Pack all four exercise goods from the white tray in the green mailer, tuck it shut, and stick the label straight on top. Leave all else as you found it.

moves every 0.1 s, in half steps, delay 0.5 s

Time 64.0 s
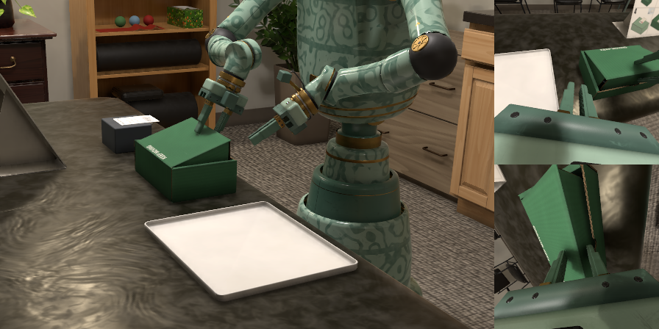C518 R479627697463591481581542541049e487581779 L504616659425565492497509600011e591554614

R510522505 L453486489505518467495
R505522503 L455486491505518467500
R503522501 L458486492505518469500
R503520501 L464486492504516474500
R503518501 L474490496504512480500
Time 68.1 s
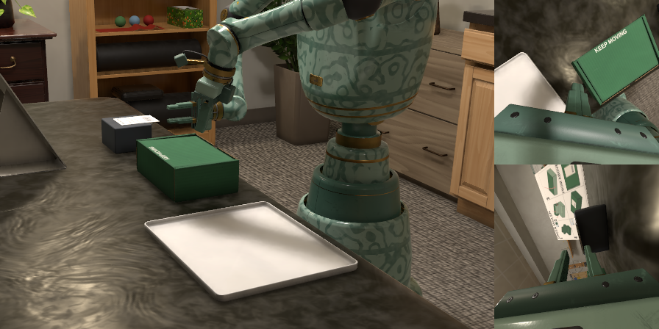C518 R448633778412500453500600500029e496570839 L479610653473595516531493595000e556530619

R467502481
R475502487
R486500494
hold
hold
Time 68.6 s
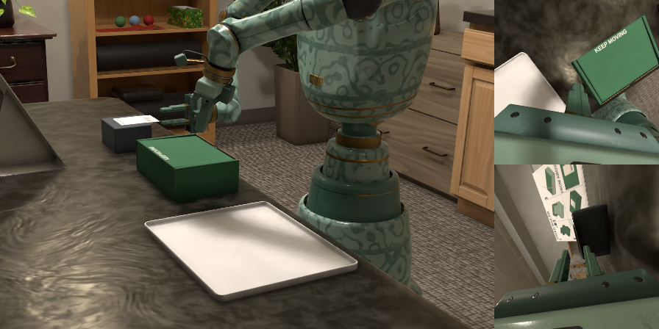C518 R441634774412500453500600500024e495571836 L479610653473595516531493595000e556530619

R502500499500500500476
hold
R500500500
R500498500
hold
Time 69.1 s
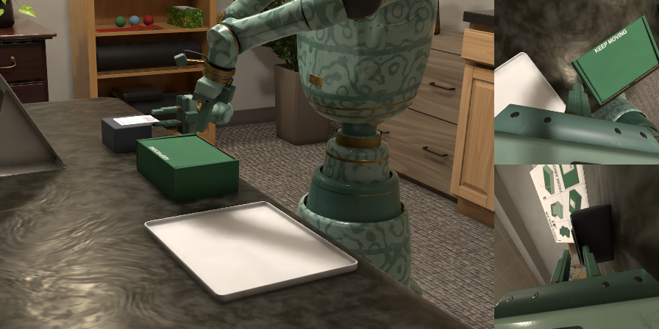C518 R437634773412500453500600500024e493572834 L479610653473595516531493595000e556530619

hold
R508478506
R519454507499500498500
R531438491e492462530
R538434467500500500500e491470518
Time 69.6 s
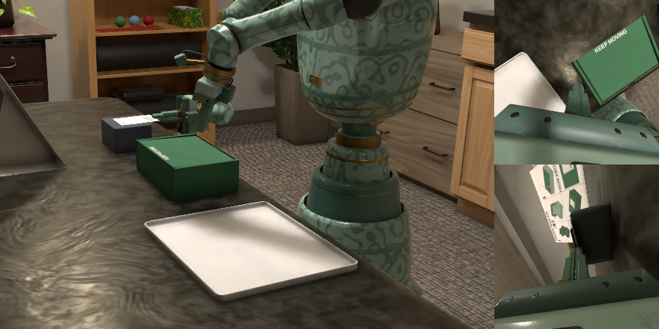C518 R437635772412500453500600500000e493572834 L479610653473595516531493595000e556530619

R543456435502500499500e494502494
R548482410501500497500e496532468
R546494400501500497500e499548450
R546498398501500497500e501550441
R548498399501500497500e503552436
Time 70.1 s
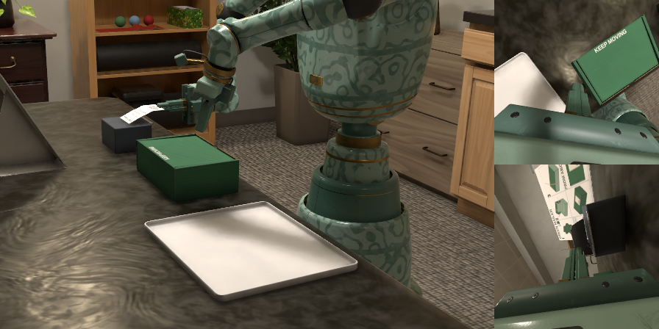C518 R444622768412501453501600501000e492565840 L479610653473595516531493595000e556530619

R548498399501500497500e508552431 L499500504
R546500400501500496500e511548427 L491504518
R546498400501500496500e516546422 L482512537
R546498400503500497500e519542419 L470520559
R547500402503500497500e524538415 L460526575
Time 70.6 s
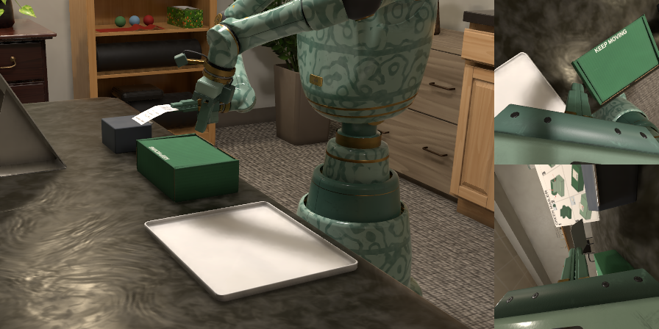C518 R456621744412504453504600502000e492576827 L479610653473595516531493595000e556531619

R547500402501500496500e527534412 L456528583500498500500
R548502404503500495500e530528413 L456528583
R539512417505498490500e527520425 L462530574
R529524439508498485500e522510443 L469534562
R517532467509500482500e513504469 L476536549
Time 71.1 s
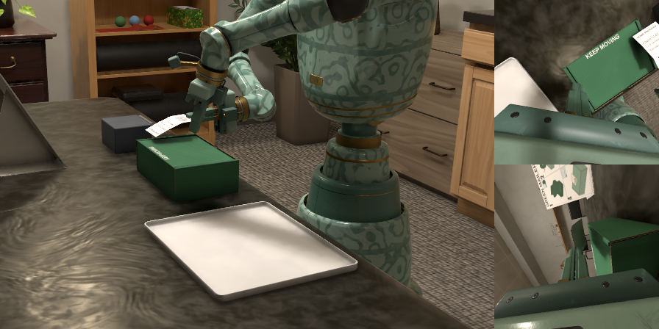C518 R469621713411508454507600504000e497589805 L472615667474595516531493595000e547533626

R507532489507500483500 L480536538
R502520499505498488500 L485534528
L488528523
L495516512
L499504504
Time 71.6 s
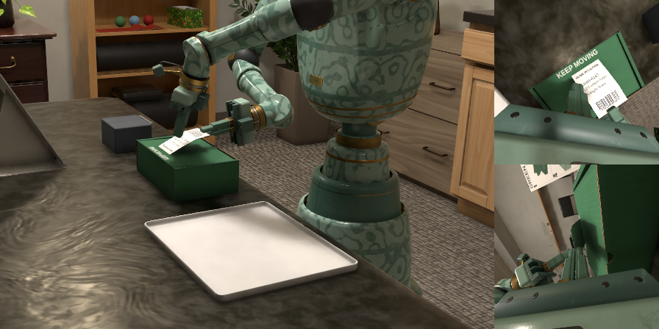C518 R477627696413521455519598510000e504594787 L463625684474595516531493595000e534540641

R502500499
hold
L500500500
L502508499
L502516499
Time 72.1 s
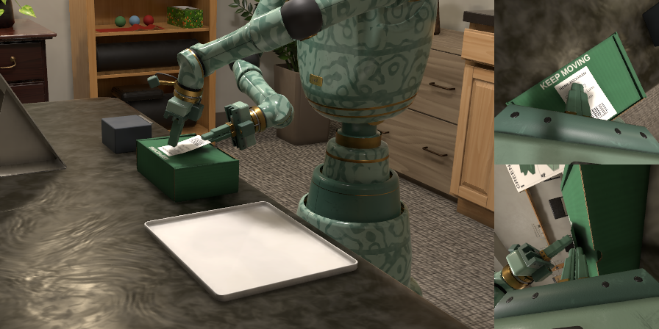C518 R477628696414525455522597511000e503594787 L461630688473595516531493595000e532545647

L500518500
L500514500
hold
L500504500
hold
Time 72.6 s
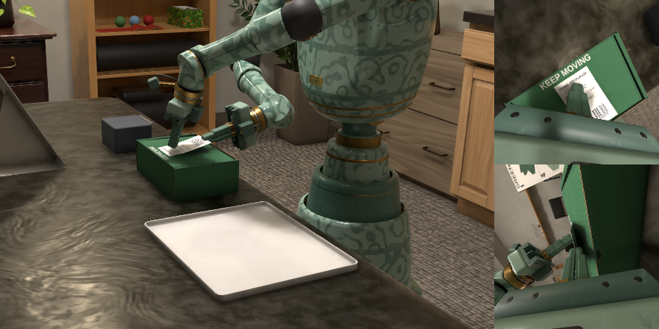C518 R477629696414525455522597511000e504594787 L461631688473595515531493595000e532546648

hold
R501498502500500500512
hold
hold
R500500500
R508496506
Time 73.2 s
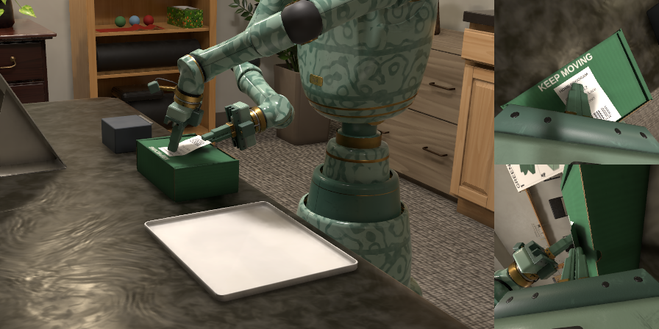C518 R477629696414525455522597512000e504594787 L461633688473595516531493595000e532548648

R525490513
R533482534500502500507
R527474559
R507472577500500500519e487492573 L500500500
R485472588e472478584 L500490500
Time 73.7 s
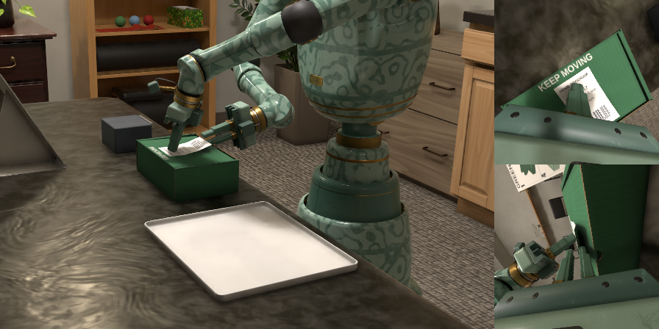C518 R478628697414525455522597512012e504594788 L461633688473595516531493595000e532548648

R473472594498500501531e469468589 L510484505e499480490
R471472595e473460590 L530484516
R471472595501502502516e477454589 L540494521
R472474592e480450586 L537506518
R474478579501500502505 L525514513
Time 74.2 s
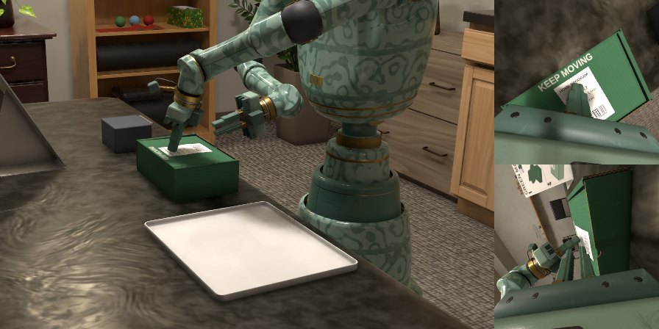C518 R483623711414525455522597512012e503593803 L461633688473595516531493595000e532547648

R478482559 L513520507500500500500
R487488538 L504516501
L502510499
L502504499
L502494499
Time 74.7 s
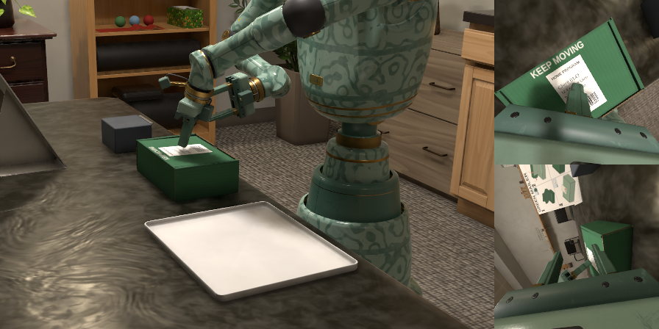C518 R475615737414525455522597512060e497580827 L469632692473595516531493595000e533544644

R500498500 L513486507
L530482516
L538492520
L538506520
L527516513
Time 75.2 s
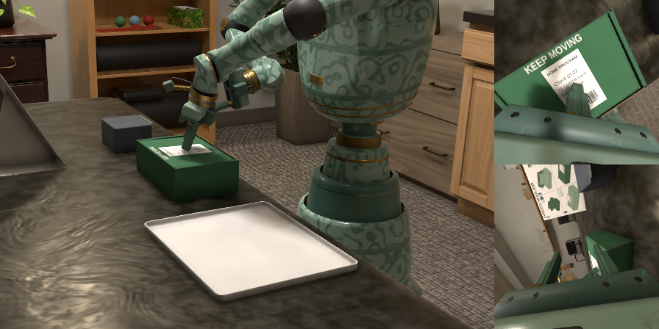C518 R473614742414524455521597512060e496577831 L469633692473595515530493595000e533544644

L512520505
L503516501
L501510502
hold
hold
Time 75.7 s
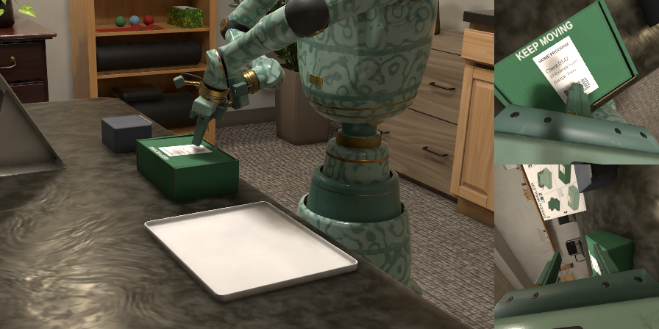C518 R473613742414524455521597512060e496577831 L477632697473595515530493595000e535544642

L502490499
L505468496500500500510
L512442477e511452469
L529432458500500500515
L540440440
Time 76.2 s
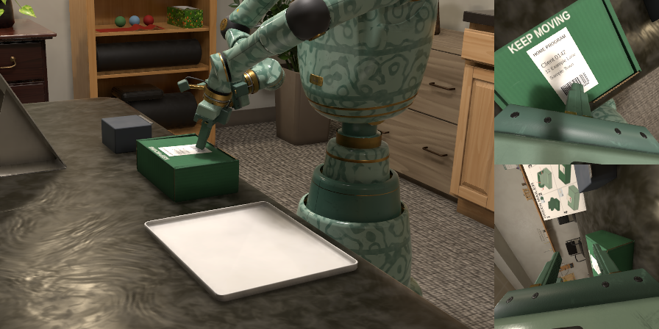C518 R473613742414524455521597512060e496577831 L478633697473595515530493595000e535544642

L547452429500500500514
L550456424
L549458422499502498514
L550458424
L549462428501500497507
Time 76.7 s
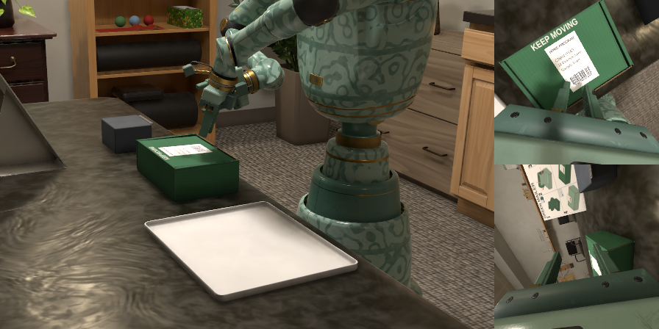C518 R473613742414524455521597512060e496577831 L484619686472595515530494595038e541534632

L539470442
L527478460
L514488479
hold
hold
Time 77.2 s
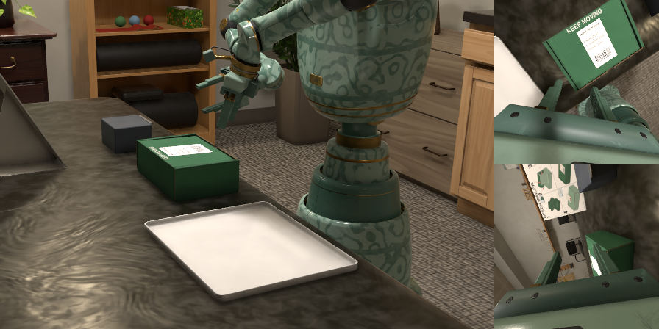C518 R473613742414524455521597512060e496577831 L497608667473595516530493595060e560525617

hold
hold
hold
hold
hold
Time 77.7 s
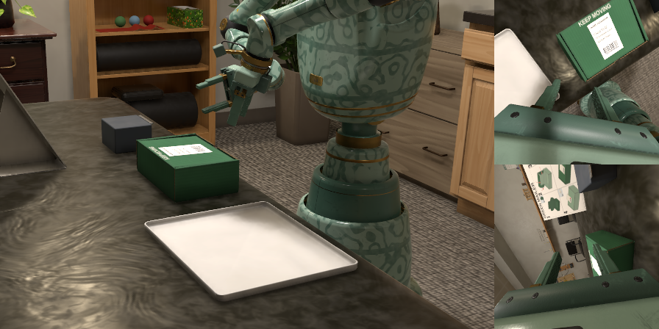C518 R473613742414524455521597512060e496577831 L500606663473595516530493595060e566523614

hold
hold
hold
hold
hold
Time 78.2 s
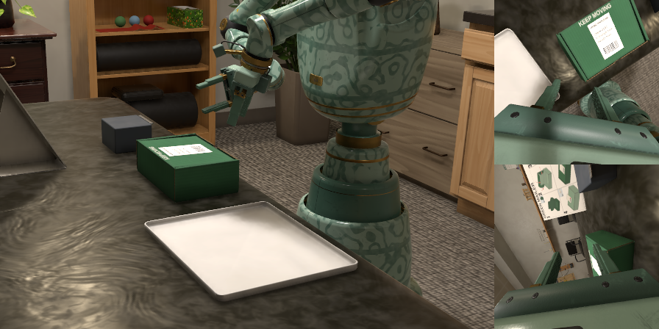C518 R473613742414524455521597512060e496577831 L500606663473595516530493595060e566523614

hold
hold
hold
hold
hold
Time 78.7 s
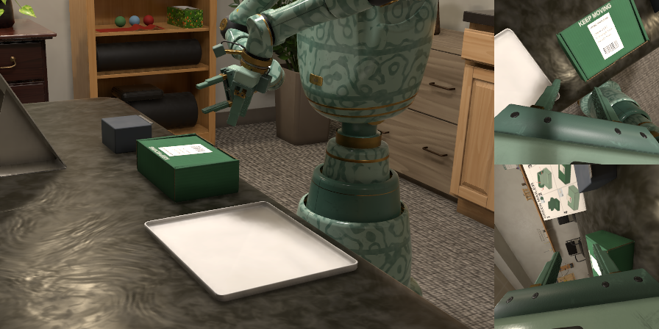C518 R473613742414524455521597512060e496577831 L500606663473595516530493595060e566523614

done
